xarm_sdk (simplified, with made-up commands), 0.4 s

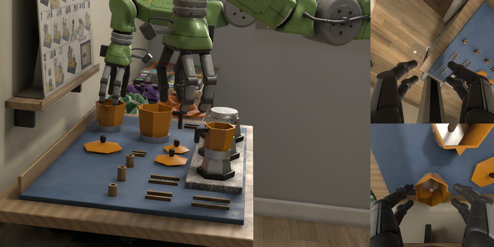R 686 -177 943, 10 0 -99, 0 100 0, 84, tips 19 -50 147, 18 50 147, -18 50 147, -18 -50 147. L 438 401 1085, 0 0 -100, 57 -82 0, 61, tips 18 38 146, 18 -38 147, -18 -38 147, -18 38 147. Base. Camera 343 1446 1329, 8 -96 -26, -99 -10 8
right.set_servo_cartesian([686.3, -177.0, 943.5, -180.0, 5.9, 179.8])
right.set_gripper_position(569)
right.move_thumb(18.8, -50.2, 147.1)
right.move_index(18.4, 50.3, 146.5)
right.move_middle(-18.4, 50.1, 146.9)
right.move_ring(-18.4, -50.1, 146.6)
left.set_servo_cartesian([437.6, 400.9, 1085.0, 180.0, 0.0, 34.4])
left.set_gripper_position(408)
left.move_thumb(18.2, 38.3, 146.3)
left.move_index(18.4, -38.3, 146.6)
left.move_middle(-18.4, -38.3, 146.6)
left.move_ring(-18.4, 38.4, 146.5)
base.move(0.0, 0.0, 0.0)

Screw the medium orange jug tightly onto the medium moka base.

right.set_servo_cartesian([685.3, -178.8, 943.3, -179.9, 5.9, 179.8])
right.set_gripper_position(571)
right.move_thumb(18.7, -49.7, 147.0)
right.move_index(18.4, 50.1, 146.4)
right.move_middle(-18.4, 49.9, 146.8)
right.move_ring(-18.4, -49.8, 146.5)
left.set_servo_cartesian([437.9, 400.6, 1085.2, 180.0, 0.0, 34.4])
left.move_thumb(18.1, 38.1, 146.2)
left.move_index(18.4, -38.9, 146.6)
left.move_middle(-18.4, -38.7, 146.3)
left.move_ring(-18.4, 38.1, 146.5)
base.move(0.0, -0.1, 0.0)
